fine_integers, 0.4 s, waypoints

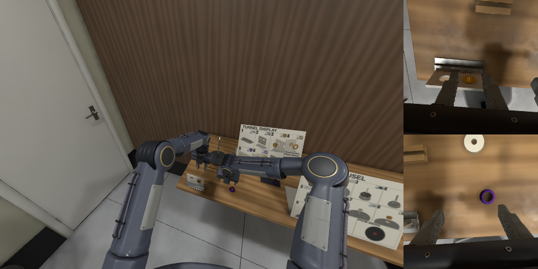R 542 -100 104, 29 -8 -95, -24 -97 1, 80. L 599 53 131, -4 1 -100, -26 -96 0, 36. Base. Camera 61 7 774, 81 7 -59, 9 -100 0
54241,-9979,10437,30366,-3727,4623,7994,59879,5343,13141,-31062,4164,572,3562,0,0,0

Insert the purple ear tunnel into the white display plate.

55170,-14355,6904,31139,-4241,107,7994,59905,5316,13135,-31067,4167,579,3562,-3,-4,-3
